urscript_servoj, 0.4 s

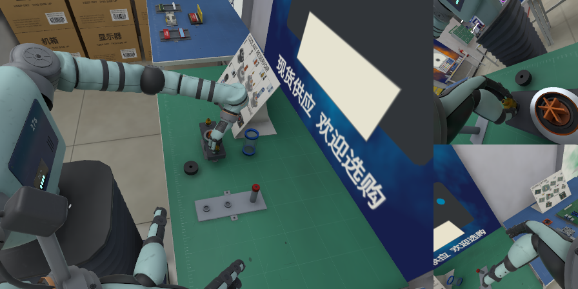R joints -3 93 54 129 -109 90 -89, 363 -305 528, 45 75 -48, 70 -63 -33, 81, tips 13 -10 103, 18 89 104, 3 90 105. L joints 62 32 -51 41 140 -122 -77, 509 206 87, -1 -1 -100, 71 71 -1, 17, tips 13 -25 104, 20 -55 106, 4 -55 105. Torso joints 313. Base. Camera 352 -412 801, 17 65 -74, 98 -22 3
servoj([-0.0603, 1.6177, 0.9445, 2.2512, -1.8951, 1.5769, -1.5565]) # right
rq_move(0) # right
set_thumb([0.013, -0.010, 0.103]) # right
set_index([0.018, 0.089, 0.104]) # right
set_middle([0.003, 0.090, 0.105]) # right
servoj([1.0890, 0.5546, -0.8897, 0.7187, 2.4492, -2.1278, -1.3440]) # left
rq_move(201) # left
set_thumb([0.013, -0.025, 0.104]) # left
set_index([0.020, -0.055, 0.106]) # left
set_middle([0.004, -0.055, 0.105]) # left
set_torso([0.313])
set_base([0.000, 0.000, 0.0000])

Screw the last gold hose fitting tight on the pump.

servoj([-0.0604, 1.6150, 0.9468, 2.2520, -1.8949, 1.5789, -1.5585]) # right
servoj([0.9398, 0.7136, -0.8227, 1.0431, 2.2902, -1.7197, -1.0476]) # left
rq_move(172) # left
set_thumb([0.014, -0.019, 0.104]) # left
set_index([0.020, -0.060, 0.105]) # left
set_middle([0.004, -0.060, 0.105]) # left
set_base([0.000, 0.000, -0.0004])
